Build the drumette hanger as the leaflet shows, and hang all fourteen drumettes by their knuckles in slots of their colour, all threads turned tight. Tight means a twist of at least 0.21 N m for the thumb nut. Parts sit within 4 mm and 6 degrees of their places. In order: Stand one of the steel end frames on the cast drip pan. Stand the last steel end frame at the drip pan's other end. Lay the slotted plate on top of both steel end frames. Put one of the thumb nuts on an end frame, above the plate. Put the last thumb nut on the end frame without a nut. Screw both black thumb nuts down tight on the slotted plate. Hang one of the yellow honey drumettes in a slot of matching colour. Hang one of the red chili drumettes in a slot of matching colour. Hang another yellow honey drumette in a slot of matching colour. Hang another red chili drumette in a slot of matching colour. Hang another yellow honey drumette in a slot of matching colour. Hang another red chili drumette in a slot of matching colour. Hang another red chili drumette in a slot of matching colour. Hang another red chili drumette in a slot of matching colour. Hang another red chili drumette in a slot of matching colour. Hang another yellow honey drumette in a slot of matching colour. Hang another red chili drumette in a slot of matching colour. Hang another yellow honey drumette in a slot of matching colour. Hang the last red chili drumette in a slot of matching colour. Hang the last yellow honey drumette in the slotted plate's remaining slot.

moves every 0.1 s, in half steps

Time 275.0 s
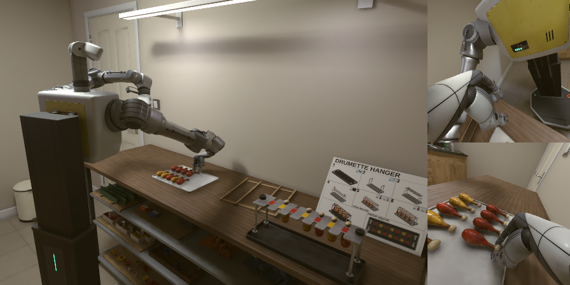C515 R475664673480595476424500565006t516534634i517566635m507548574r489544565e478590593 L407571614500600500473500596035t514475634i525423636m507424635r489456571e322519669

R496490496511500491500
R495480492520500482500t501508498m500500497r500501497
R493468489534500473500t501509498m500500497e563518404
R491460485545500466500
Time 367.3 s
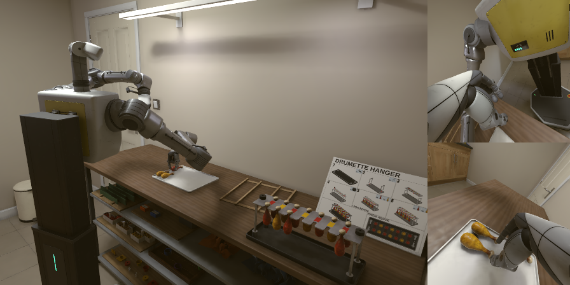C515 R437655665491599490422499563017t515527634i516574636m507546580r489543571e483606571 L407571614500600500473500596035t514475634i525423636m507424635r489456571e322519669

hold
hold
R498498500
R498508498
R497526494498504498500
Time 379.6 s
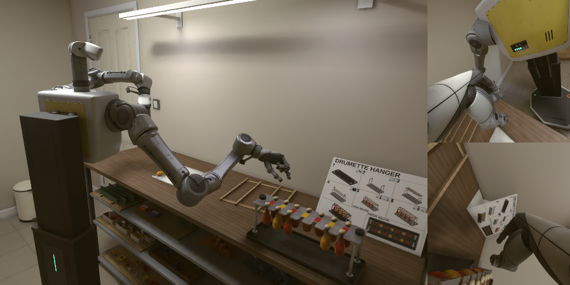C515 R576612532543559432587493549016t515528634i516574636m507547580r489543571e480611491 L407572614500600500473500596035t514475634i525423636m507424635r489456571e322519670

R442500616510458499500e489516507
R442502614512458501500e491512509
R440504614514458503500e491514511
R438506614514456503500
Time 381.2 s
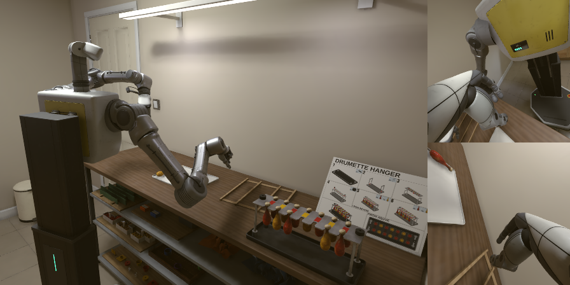C515 R523630618545586525499473596016t515528634i516574636m507547580r489543571e478618502 L407571614500600500473500596035t514475634i525423636m507424635r489456571e322519670

R414532588500460524500
R414532588496462524500
R412532588494462523500
R412528590492464521500
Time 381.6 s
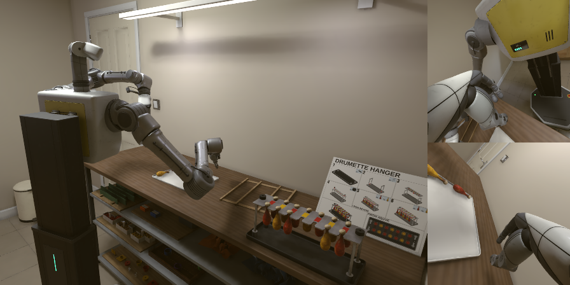C515 R503638639520593532475473593016t515528634i516574636m507547580r489543571e486614513 L407572614500600500473500596035t514475634i525423636m507424635r489456571e322519670

R412524590488464519500e527484602
R412522592486466517500
R410522595483466516500
R408520595481466514500
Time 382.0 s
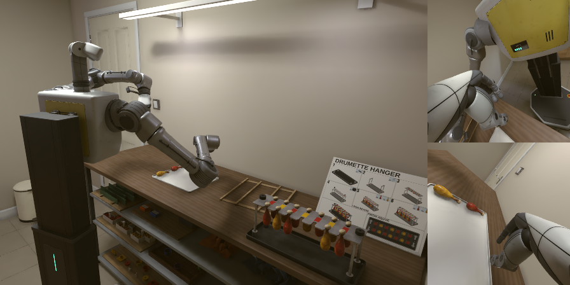C515 R484644658502597524456480588016t515528634i516574636m507547580r489543571e490611535 L407571614500600500473500596035t514475634i525423636m507424635r489456571e322519669

R408518595479468512500
R408516595479468510500
R408516595479468508500
R410518595478470504500
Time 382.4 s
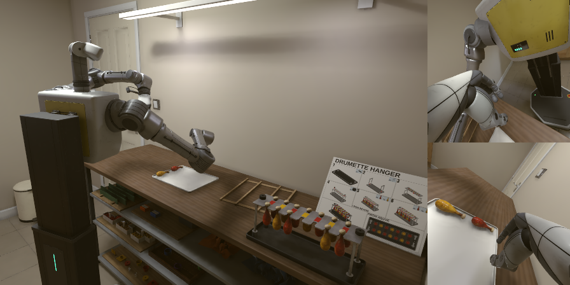C515 R468648675492599510440488579016t515528634i516574636m507547580r489543571e486606565 L407571614500600500473500596035t514475634i525423636m507424635r489456571e322519669

R412520590478472502500
R421520580480474500500
R436520564484478499500
R456520544490486499500
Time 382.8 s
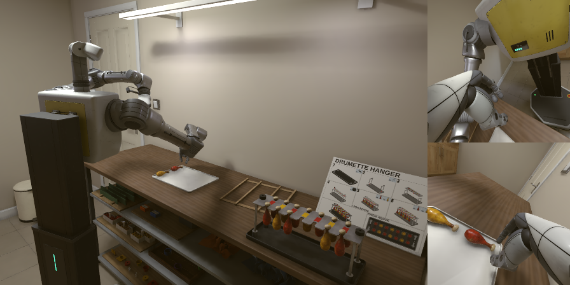C515 R451654693490599492425498567016t515528634i516574636m507547580r489543571e472597593 L407572614500600500474500596035t514475634i525423636m507424635r489456571e322519669

R472520525494492499500
R487512507
hold
hold
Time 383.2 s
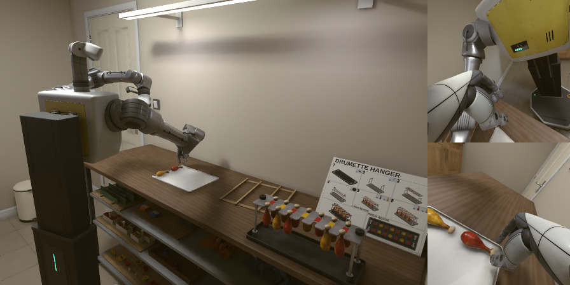C515 R449656695491599490424500565016t515528634i516574636m507547580r489543571e466594600 L407571614500600500474500596035t514475634i525423636m507424635r489456571e322519669

hold
hold
R498498498
R498506496
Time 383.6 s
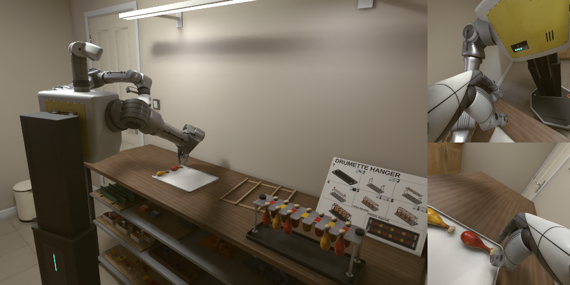C515 R449656695491599490424500565016t515528634i516574636m507547580r489543571e466594600 L407571614500600500473500596035t514475634i525423636m507424635r489456571e322519669

R495522494
R493534495500502500500t501503500i501494499
R496532496t501504500i501493499
R498522496t501504500i501494500
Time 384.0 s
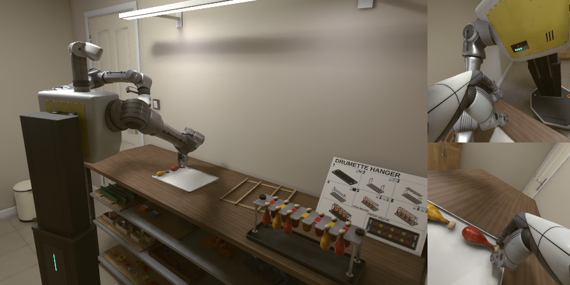C515 R448662695491599490425500566012t515530634i517570635m507547580r489543571e463595601 L407571614500600500473500596035t514475634i525423636m507424635r489456571e322519669

Rt501504500i500496500
Ri500496500
Rt500501500i500497500
Rt500503499i501496499r500500499
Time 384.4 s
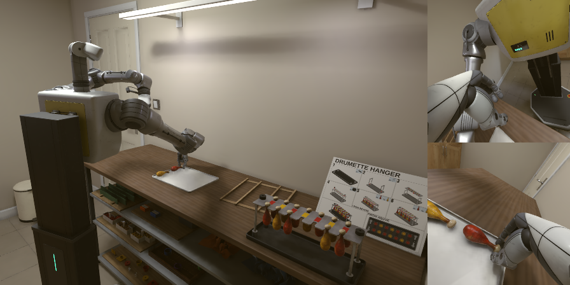C515 R448664695491599490425500566008t516532634i517567636m507547580r489543571e463596601 L407571614500600500473500596035t514475634i525423636m507424635r489456571e322519669

Rt500507498i501492497m500500497r500500497
Rt500508498
Rt501509498i501492498m500500496r500500497
Rt501509498m500500497r500500497
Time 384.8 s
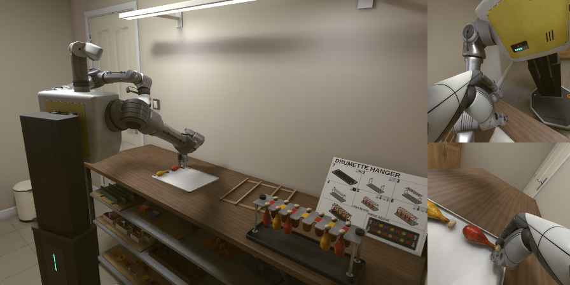C515 R448664695491599490425500566007t516533634i517565635m507547576r489543568e463596601 L407571614500600500473500596035t514475634i525423636m507424635r489456571e322519669

Rt500509498m500500497r500500497
Rt500508498m500500497r500500497
hold
Rt500508498m500500497r500501497
hold
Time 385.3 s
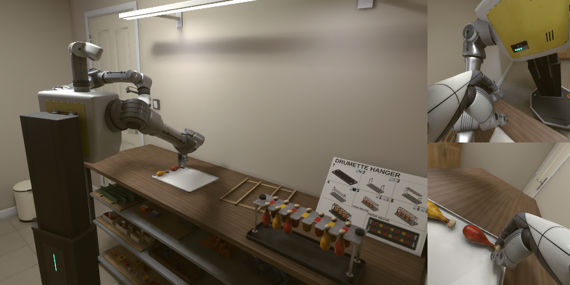C515 R448664695491599490425500566007t516533634i517565635m507547573r489544564e463596601 L407571614500600500473500596035t514475634i525423636m507424635r489456571e322519669

Rt500508498m500500497r500501497
hold
Rt500508498m500501497r500501498
hold
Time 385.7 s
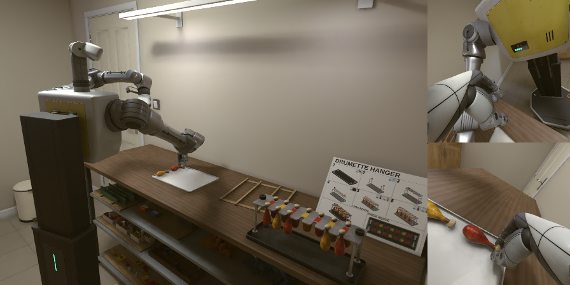C515 R448664695491599490425500566007t516533634i517565635m507548569r489545561e463596601 L407571614500600500473500596035t514475634i525423636m507424635r489456571e322519669

R497496494
R497488494509500491500t500508498r500501500
R497480492520500482500t500508498
R495470488534500473500t500508498
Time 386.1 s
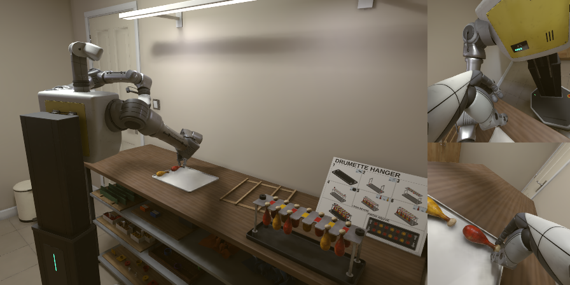C515 R449661695500600499425501566007t516533634i517565635m507548568r489546560e467599596 L407572614500600500473500596035t514475634i525423636m507424635r489456571e322519669

R491464487543500464500t500508498
R489462487548500459500t500508498
R487462489550500459500t500508498
R489464489547498462500t500508498
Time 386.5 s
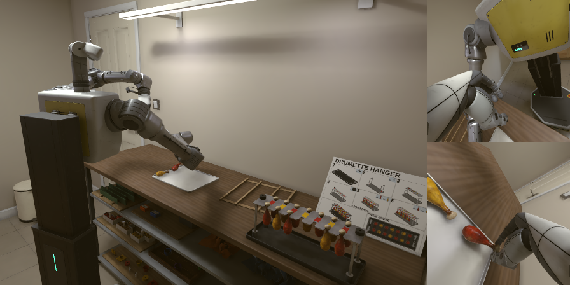C515 R448654694524593527425500566007t516533634i517565635m507548568r489546560e473609580 L407571613500600500473500596035t514475634i525423636m507424635r489456571e322519669

R489462491541498464500t500508498e483546451
R491454491537500468500t500508498e480542460
R493448489534502473500t500508498
R505450488522502480500t500508498
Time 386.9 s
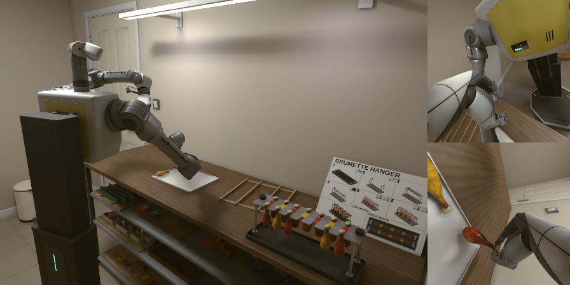C515 R447645693543575550425500566007t516533634i517565635m507548568r489546560e470617570 L407572614500600500473500596035t514475634i525423636m507424635r489456571e322519669

R523456486511504487500t500508498
R556464479501512494500t500508498
R583470468496518496500t500508498
R603472458492520499500t500508498
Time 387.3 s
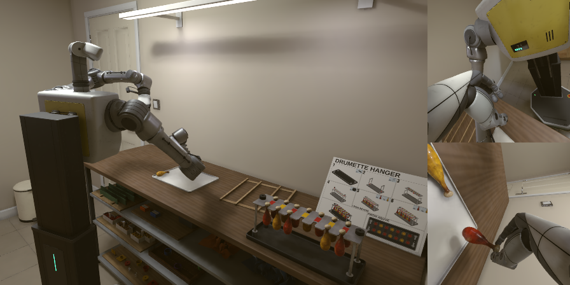C515 R458637688551571549430502571007t516533634i517565635m507548568r489546560e475616566 L407572614500600500473500596035t514475634i525423636m507424635r489456571e322519669

R610474452490522501500t500508498
R613476445488526501500t500508498
R611480444488526501500t500508498i501493498
R609482442490526501500t500508498
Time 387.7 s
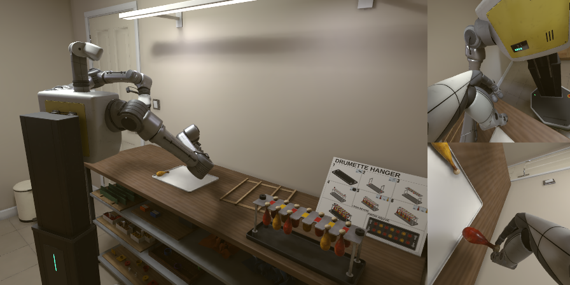C515 R481633677557575534442507581007t516533634i517565635m507548568r489546560e485611558 L407571614500600500473500596035t514475634i525423636m507424635r489456571e322519669

R607482440490528501500t500508498
R605482436490528501500t500508498
R602484434490528503500t500508498
R600484429490530503500t500508498
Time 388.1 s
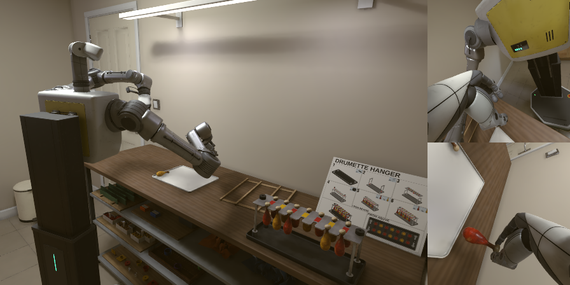C515 R507630661561578516461512591007t516533634i517565635m507548568r489546560e493605548 L407572614500600500473500596035t514475634i525423636m507424635r489456571e322519669

R600484425490530503500t500508498
R595484421490532503500t500508498e521482462
R591484415490532503500t500508498
R584486410490532503500t500508498
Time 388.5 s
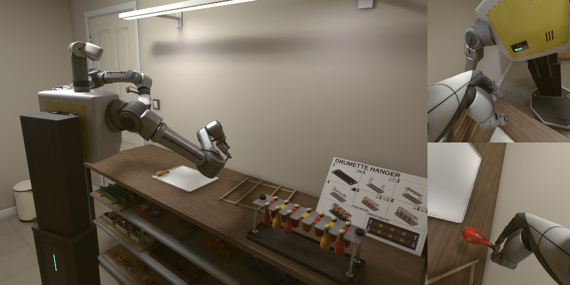C515 R527627644560580497482518597007t516533634i517565635m507548568r489546560e498601538 L407572614500600500473500596035t514475634i525423636m507424635r489456571e322519669

R578486404492534503500t500508498
R569486399492536503500t500508498
R560486392492536503500t500508498
R550486385492534505500t500508498
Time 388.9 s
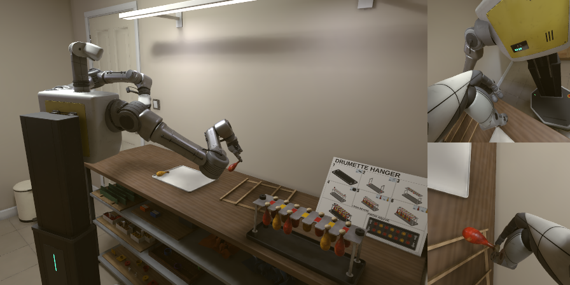C515 R541625621555581479505522597007t516533634i517565635m507548568r489546560e501597526 L407572614500600500473500596035t514475634i525423636m507424635r489456571e322519670

R539486382494536505500t500508498
R525488379494536503500t500509498
R515490374494536503500t500509498
R506490373496534502500t500508498
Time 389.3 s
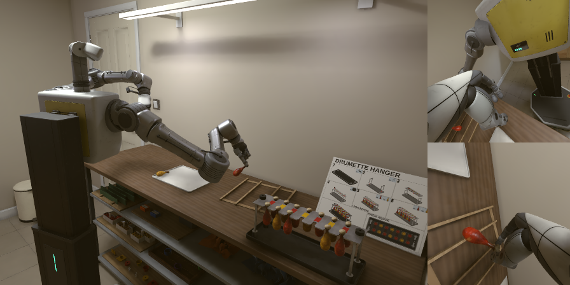C515 R545623599546582466525525593007t516534634i517565635m507548568r489546560e500594509 L407572614500600500473500596035t514475634i525423636m507424635r489456571e322519670

R500490373496534502500t500508498
R494490372496534500500t500508498e473500424
R488492373496534500500t500508498
R482494373496534500500t500508498
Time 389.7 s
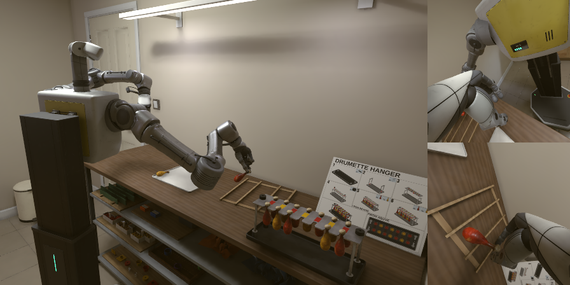C515 R544621569535582454549526583007t516534634i517565635m507548568r489546560e494593491 L407571614500600500473500596035t514475634i525423636m507424635r489456571e322519670

R478494373496534500500t500508498
R476494374498534498500t500508498
R474494374498534498500t500508498
R472496372496536498500t500508498
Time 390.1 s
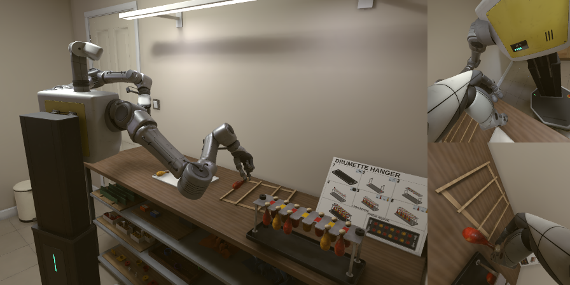C515 R540620546525581447565526571007t516534634i517565635m507548568r489546560e484594475 L407572614500600500473500596035t514475634i525423636m507424635r489456571e322519670

R474496372496536496500t500508498
R476498372495536494500t500508498
R478498371495538494500t500508498
R482498371495538494500t500508498
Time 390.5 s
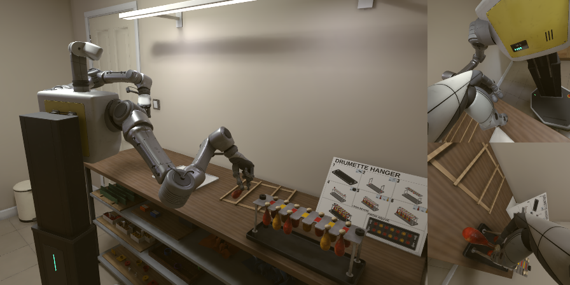C515 R534619516511580441584525549007t516534634i517565635m507548568r489546560e470595461 L407571614500600500473500596035t514475634i525423636m507424635r489456571e322519670

R488498371495540492500t500508498
R498500370493544493500t500508498
R508502371491546491500t500508498
R529504375489548489500t500508498e480494484
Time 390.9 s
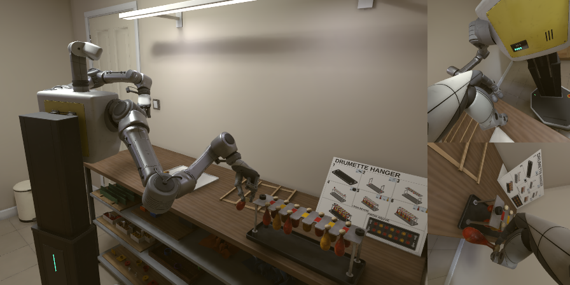C515 R535619490497577436596521520007t516534634i517565635m507548568r489546560e458596453 L407571614500600500473500596035t514475634i525423636m507424635r489456571e322519670

R545506381487552487500t500508498e504492498
R566506391485554487500t500508498e532494515
R583508402483554488500t500508498e555494531
R599510417481552488500t500508498e579488547
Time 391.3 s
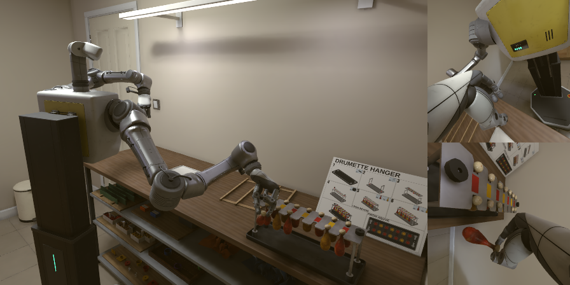C515 R549621468477571434597513481007t516534634i517565635m507548568r489546560e463594455 L407572614500600500473500596035t514475634i525423636m507424635r489456571e322519670

R608512430481550488500t500508498e594482566
R614512447481544490500t500508498
R613510461481540492500t500508498
R600508479483532494500t500508498
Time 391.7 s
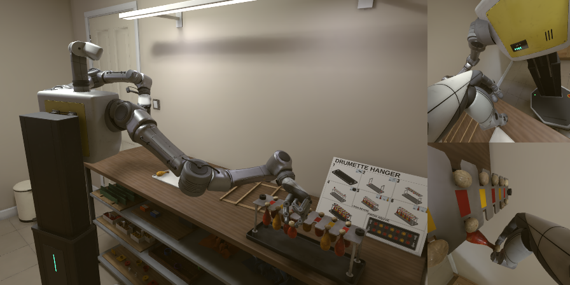C515 R572623458458564436586505449007t516534634i517565635m507548568r489546560e484589472 L407572614500600500473500596035t514475634i525423636m507424635r489456571e322519670

R586506494488524495500t500508498
R563504506491514495500t500508498
R541500512496506496500t500508498
R519500508t500508498
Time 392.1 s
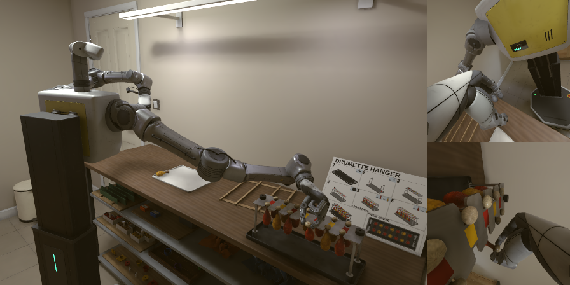C515 R584624459452562437580501440007t516534634i517565635m507548568r489546560e499585492 L407572614500600500473500596035t514475634i525423636m507424635r489456571e322519670

Rt500508498
R496500498500498498500t500508498
Rt500508498
R498498502t500508497
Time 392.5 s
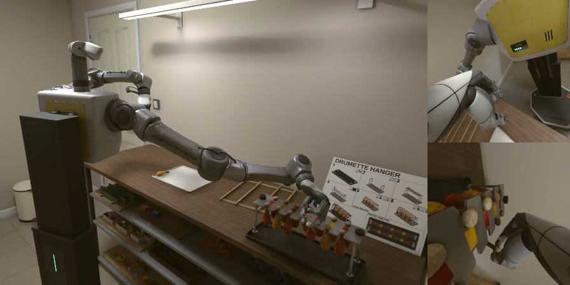C515 R584624459453562437581500441007t516534634i517565635m507548568r489546560e500585494 L407571613500600500473500596035t514475634i525423636m507424635r489456571e322519670

R503498510t500508497
R510496517t500508498
R514496523t500508498
R516496525t500508498
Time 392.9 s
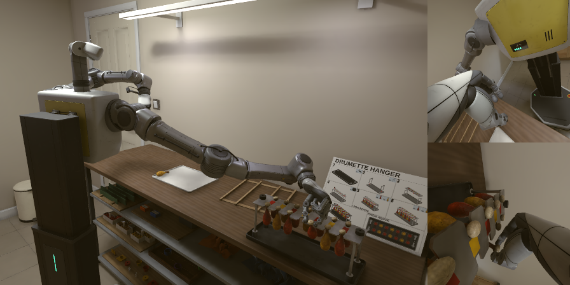C515 R587624462453562437581500441007t516533634i517565635m507548568r489546560e502584499 L407572614500600500473500596035t514475634i525423636m507424635r489456571e322519670

R516498525t500509498
R516498523t500508498
R514502521t500508498
R507502515t500506498i501495498
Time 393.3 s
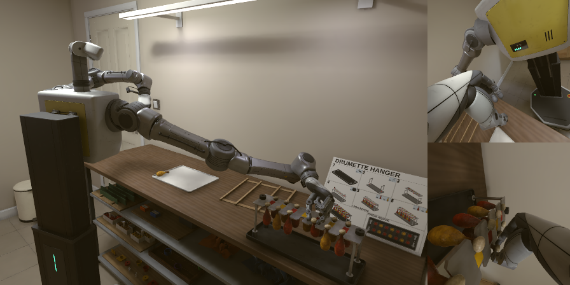C515 R591625467453562437581501441007t516534634i517565635m507548568r489546560e506581511 L407572614500600500473500596035t514475634i525423636m507424635r489456571e322519670

R501502508t500502500i500498500
Rt500499500i500501500
hold
Rt500499500i500501500
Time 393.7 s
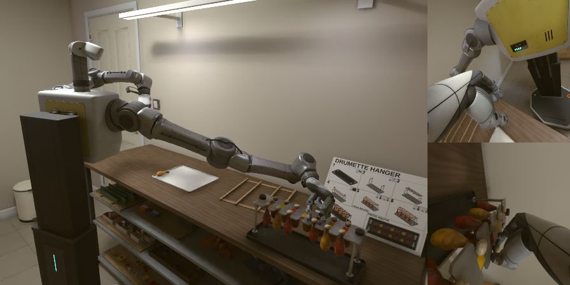C515 R592626468453562437581500441009t515532634i517567635m507548568r489546560e507581516 L407571614500600500473500596035t514475634i525423636m507424635r489456571e322519670

Ri500501500
Rt500497500i500503500
Rt499496500i499507500m500499503r500499503
Ri499508500m500500505r500498506
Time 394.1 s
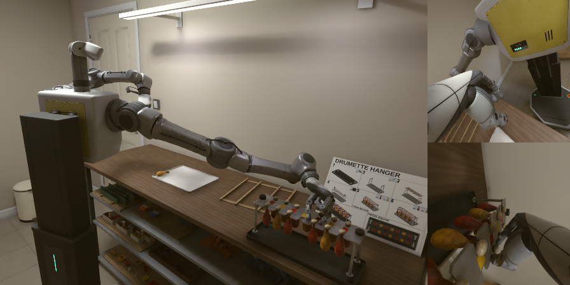C515 R592626468454562437581500441015t515529634i516571636m507548570r489546562e507581516 L407572614500600500473500596035t514475634i525423636m507424635r489456571e322519670

Rt500499500i500504500m500497506r500497507
Rm499499507r500499506
Ri500499500m499501504r500500505
Rm499502504r500500503
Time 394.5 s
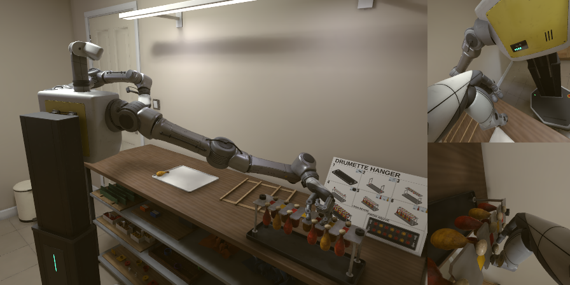C515 R592626468454562437581500441016t515528634i517574636m507547577r489544570e507581516 L407571614500600500473500596035t514475634i525423636m507424635r489456571e322519670

Ri500499500m500500502r500500502
Rm500500502
Rm500500502
hold
R492484501t500499500
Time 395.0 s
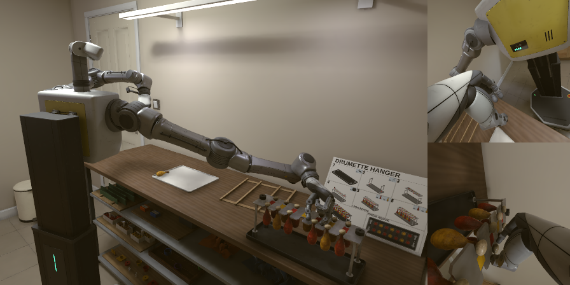C515 R592626468454562437581500441016t515528634i517574636m507547579r489544571e507581515 L407572614500600500473500596035t514475634i525423636m507424635r489456571e322519670

R492466505500498500500m500500501
R494456517500492502500
R493464537502482504500
R492474565505470506500
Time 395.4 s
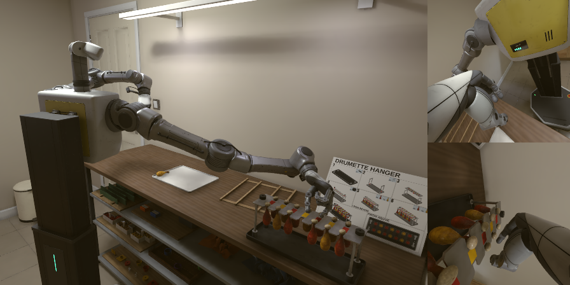C515 R592619472457562434584501446017t515528634i517574636m507547580r489544571e505581506 L407571614500600500473500596035t514475634i525423636m507424635r489456571e322519670

R491480593507460509500
R488484612509452511500e483516465
R483488622511448511500e485514473
R477494623515446513500
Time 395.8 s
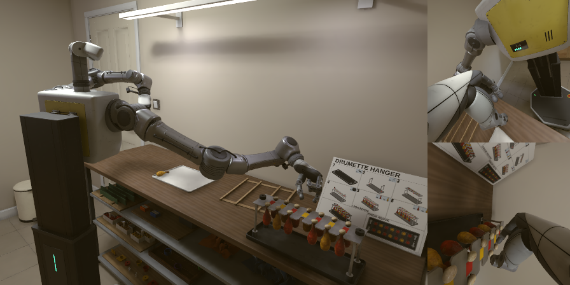C515 R592616493477563426597509477017t515528634i517574636m507547580r489544571e501585496 L407572614500600500473500596035t514475634i525423636m507424635r489456571e322519670

R473496623517446512500
R467498622519446512500
R459504620519448512500
R452506615521448514500
